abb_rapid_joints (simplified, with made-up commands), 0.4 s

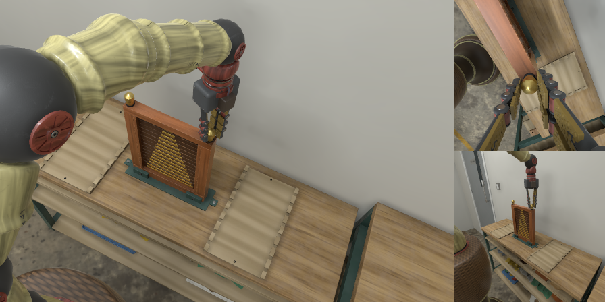R joints 9 6 25 88 0 61 105, 582 -88 368, -1 0 -100, 91 -41 0, 25. Torso joints 249. Base. Camera 72 -278 1103, 54 15 -83, 42 -90 12
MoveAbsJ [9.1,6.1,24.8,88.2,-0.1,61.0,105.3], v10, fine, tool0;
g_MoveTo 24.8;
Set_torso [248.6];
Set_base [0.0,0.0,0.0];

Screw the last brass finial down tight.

MoveAbsJ [9.1,6.2,24.8,88.1,-0.1,61.0,151.3], v10, fine, tool0;
g_MoveTo 14.1;
Set_base [0.0,-0.1,0.0];
